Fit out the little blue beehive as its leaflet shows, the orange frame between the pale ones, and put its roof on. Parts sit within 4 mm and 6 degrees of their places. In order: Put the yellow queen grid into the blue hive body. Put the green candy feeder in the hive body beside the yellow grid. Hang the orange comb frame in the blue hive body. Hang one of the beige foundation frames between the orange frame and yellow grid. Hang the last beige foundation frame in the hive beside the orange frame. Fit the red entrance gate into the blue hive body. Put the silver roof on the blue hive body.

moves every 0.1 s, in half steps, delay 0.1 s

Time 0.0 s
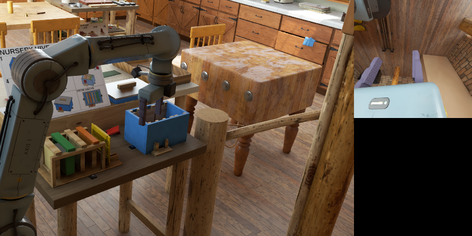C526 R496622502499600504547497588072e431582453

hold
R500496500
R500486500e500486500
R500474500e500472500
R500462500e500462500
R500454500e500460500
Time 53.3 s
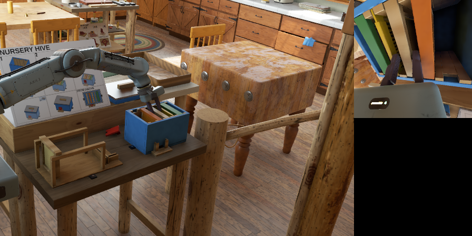C526 R492681634541591490427526437028e414617584

R485448486498500499506e480444495
R470454473497500498500
R452466459494502499500
R437480446493502500500
R429488439493502500500
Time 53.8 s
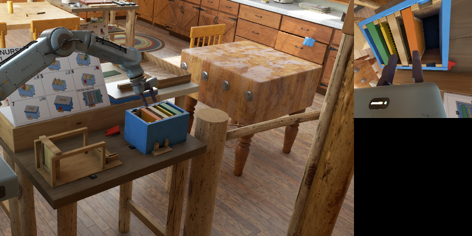C526 R481671624542590487427525437034e403596581

R424490433491504499500
R419492428489504498500
R418492427488504500500
R418492427488504500500
R419494428489504498500e430454488
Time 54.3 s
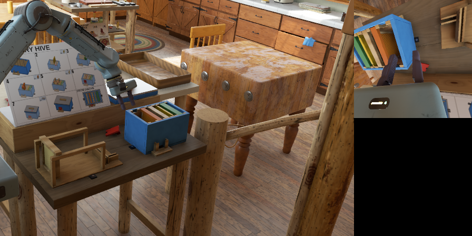C526 R460669605542588478425520437034e385577577

R418496427489504498500e428460487
R420496431488504500500
R424496433488504500500
R433498441491502499500
R444500453493502500500
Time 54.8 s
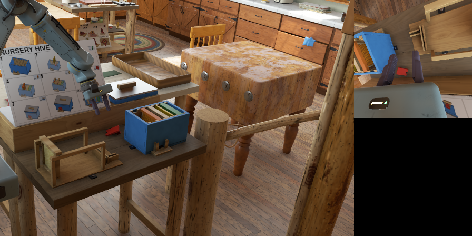C526 R438668586542585469424515437034e368567572

R457500463493502500500
R464500467494502499500
R453500458494502499500
R439502447490502501500
R426502437490500501500e449484484
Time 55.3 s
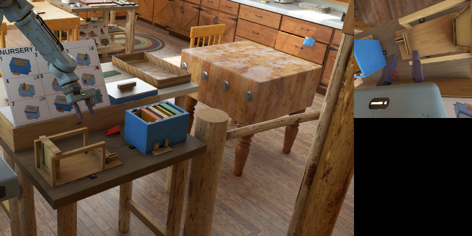C526 R427668576542584464423512438034e361564569

R420502431487500502500e444484480
R420502431487498502500e450484479
R427504435489496503500e457486479
R438504444489498503500e465490481
R450504456489498503500e472494485
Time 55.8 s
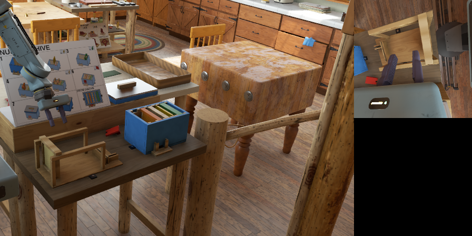C526 R406669558541580457424504435034e347559564

R466502470
R479500480497500501500
R489500491497500501500
hold
hold
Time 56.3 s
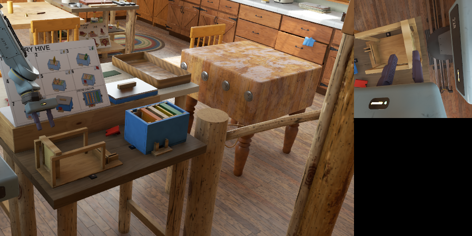C526 R399669552541578453424500435034e342558561

hold
hold
R498512503
R496526507
R493540512
R492548514
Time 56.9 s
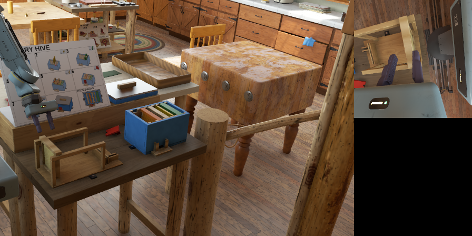C526 R398675553541578453424500435034e342562567

R494548510
R500542504
R503530502
R503518502
R501508503
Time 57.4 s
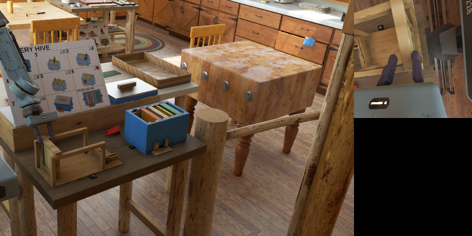C526 R398685555541578453424500435034e342571577

R499502502
hold
R500500500500500500465
hold
hold
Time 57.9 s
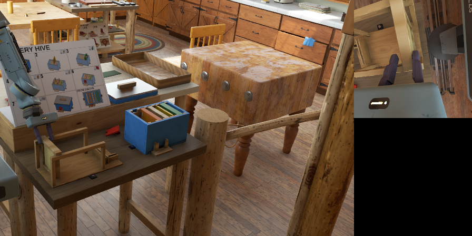C526 R398685555541578453424500435021e342572577

hold
hold
hold
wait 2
R500486500
R502470501
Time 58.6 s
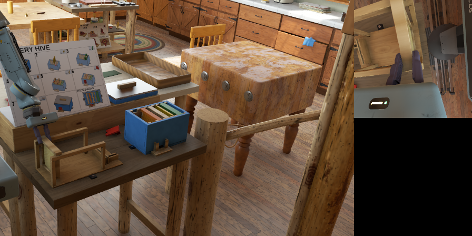C526 R398685555541578453424500435021e342572577

R507446504
R515426514
R531418526e515446432
R545418538e521458442
R552420545e525468454
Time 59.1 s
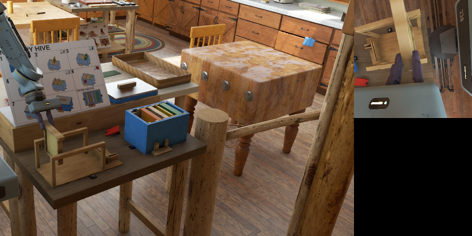C526 R401669558541579454424501435021e345559563

R558422547500500500500e526478469
R562428551e523490488
R565438558
R570452563
R575468566
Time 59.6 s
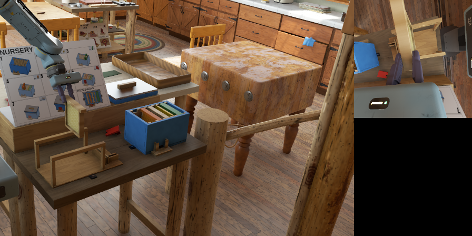C526 R419647573540579453424500435021e353555558

R578484572
R578494572
R578500572e545552562
R578502572e548558559
R580504573e556562555
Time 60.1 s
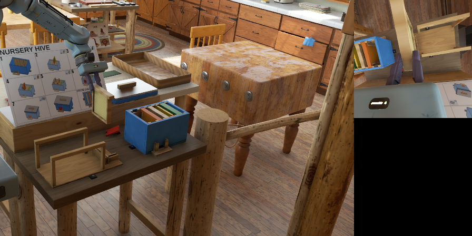C526 R438644591540579453424500435021e363564570

R580504573e562564549
R580502573e567570547
R576502571
R568504562
R562502556500500500500
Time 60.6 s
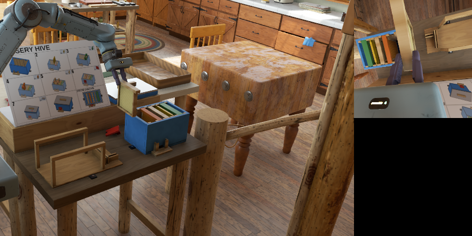C526 R460644611540579453424500435021e380583584

R555506552
R549516546
R536536533
R520562517
R506580506
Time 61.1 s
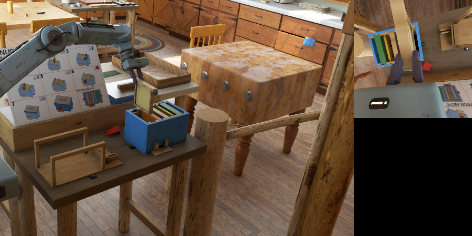C526 R474648624540579453424500435021e398605589

R499588502
R500586500
R500570500
R500550500
R498534499
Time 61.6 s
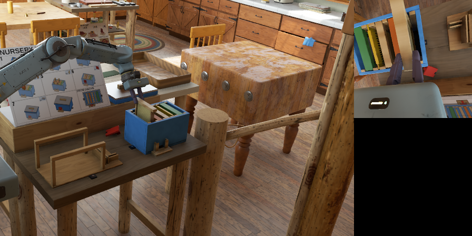C526 R475670625540578453424500435021e399614592

R498520499
hold
hold
hold
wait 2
R503510499499500497500
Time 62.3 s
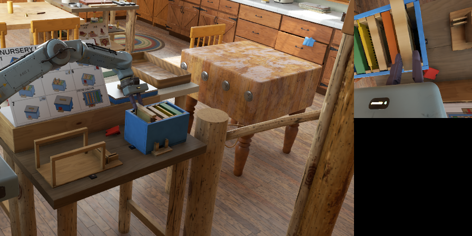C526 R474675625540579453424500435021e399616592

R503520499
R500522500498500496500
R500516500
R500512500498500499500
R500508500
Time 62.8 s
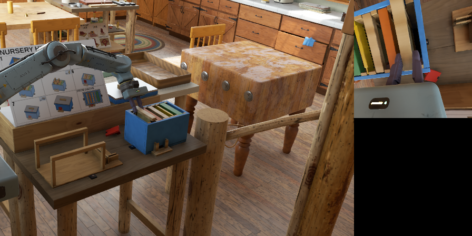C526 R475679625542577452424501435021e399619593

R499504502
R498502503502500501500
R498504503503500502500
R500506500504500505500
R501512498
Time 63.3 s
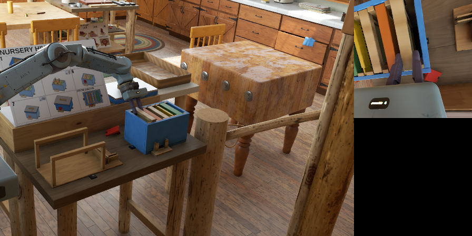C526 R474681626541578453424501435021e399619593

R501514498502500501500
R500510500
hold
R500502500502500501500
hold
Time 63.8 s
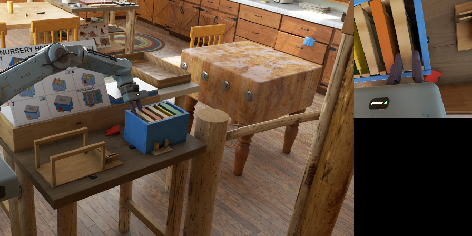C526 R475683625541579454424501435021e400620593

hold
R501502498502500501510
R501502498502500501506
hold
hold
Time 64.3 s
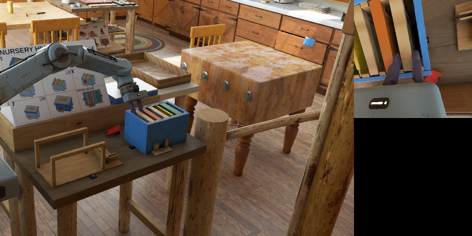C526 R475683625540579454424501435028e399619593

hold
hold
R500490500
R500476500
R500460500
R499450502500500500473
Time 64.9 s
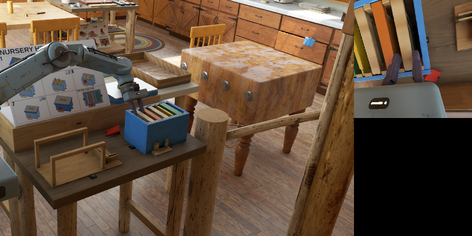C526 R475681625540580455424501435027e399618593

R494454506506498501500e488468497
R490466513517496503500
R483484525529492506500
R476500532540490508500
R471514536544490508500
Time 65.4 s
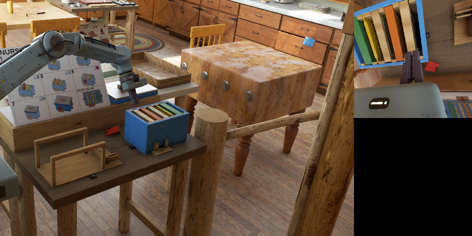C526 R472671628540585466426508433000e396606590

R474524536544490508500
R478530529538492507500
R483528520529494506500
R487528518523494504500
R488534516522496506500
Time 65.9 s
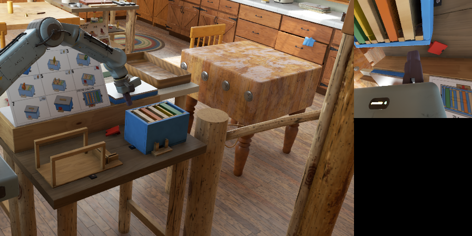C526 R466677637535594502431527433000e396594584

R483548520528500508500
R481558524534504509500
R481558524533508511500
R484550519529510510500
R490536513519508507500
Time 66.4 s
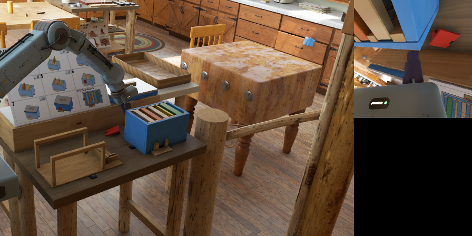C526 R461691643528592529427540445000e405595579

R494522506511504504500
R496508502
R500502500502500501500
hold
hold
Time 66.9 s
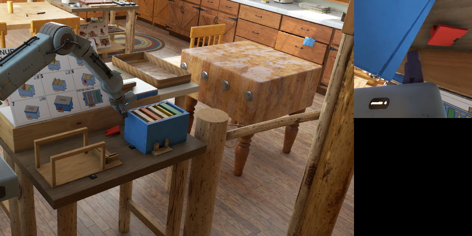C526 R460695644526590535424542450000e407597579

hold
R499508502
R500516500
R498528499
R498538499
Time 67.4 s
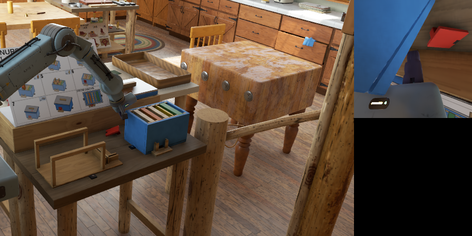C526 R460698644526590535424542450000e408598579

R497546501
R498546499
R491532492
R480516486
R472504481
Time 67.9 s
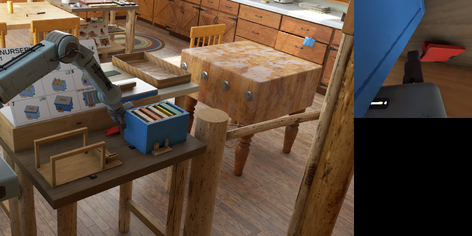C526 R457708643526590535424542450000e410603581

R468502476
R466500475
R463500476
R463500476
R466500475
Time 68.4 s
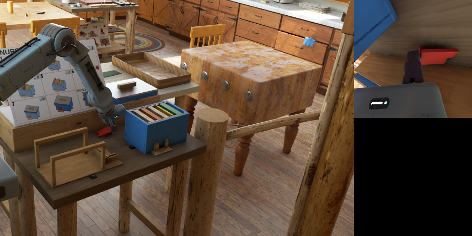C526 R449708637526590536424542450000e407598580

R466500475
R464500474
R464502474
R466500475
R466500475
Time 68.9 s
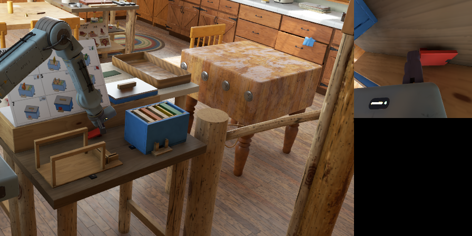C526 R438708629526590536424542450000e403591578

R468500476
R474502482
R483500490500500500530
R495498497
R503492502
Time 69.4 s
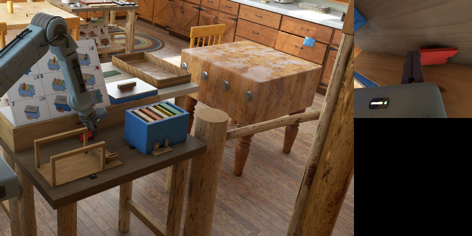C526 R433708625526590536424542450010e401589578

R505476503
R503460502
R500454500
R500458500
R500470500
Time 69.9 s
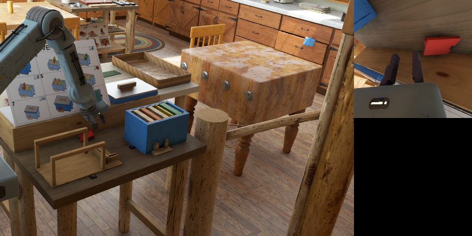C526 R433700625526590536424542450030e399583575

R500480500
R500492500
hold
hold
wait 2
R496498500499498506470
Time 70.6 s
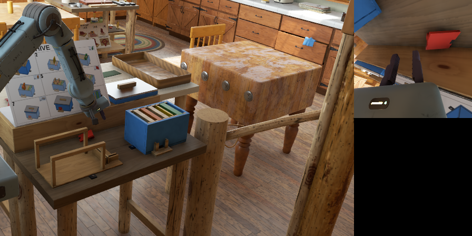C526 R433696625526590536424542450030e397580573

R489494498497496512500
R481488496494490522500
R473486495493486531500e548496459
R473488495493486535500e551504461
R472492497493486535500
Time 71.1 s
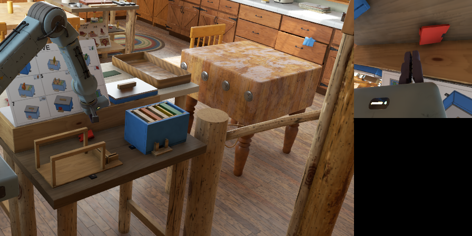C526 R428694624506594533422525443000e407579565

R477498496494488529500
R481500496496490523500
R480504495494492525500
R477506496492494528500
R479506497492500528500
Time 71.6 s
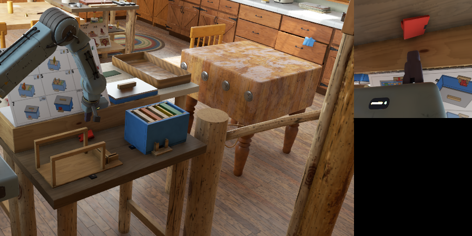C526 R423693623481594527424503435000e414583561

R481508496492504525500
R488506497494502517500
R492504498498502511500
R496500500499502506500
hold
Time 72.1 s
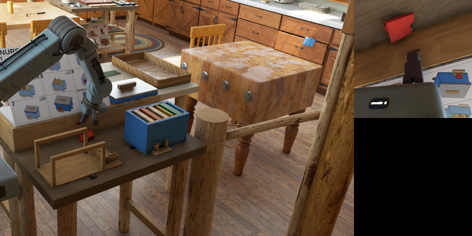C526 R419695622463590522425484436000e420588560

R500502500
hold
hold
hold
R500506500
R500514500
